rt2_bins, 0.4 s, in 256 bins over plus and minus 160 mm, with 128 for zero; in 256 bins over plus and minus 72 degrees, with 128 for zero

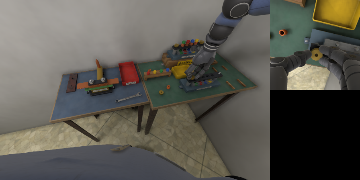R 638 -202 111, 0 -1 -100, 61 -79 1, 16, tips 0 -19 176, 15 19 177, -15 21 177. Base. Camera 126 14 554, 57 16 -80, 27 -96 0

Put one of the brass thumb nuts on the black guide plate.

0 129 128 127 129 127 58 252 128 128 128 128 128 128 128 128 128 128 128 128
